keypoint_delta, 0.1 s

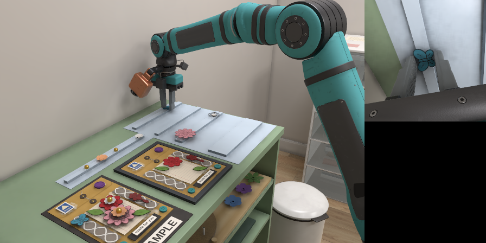R -62 481 1185, 0 100 0, 83 0 -56, 27. Camera 494, -1 42 91, 100 2 0

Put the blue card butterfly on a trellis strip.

R500498500503500498496499503
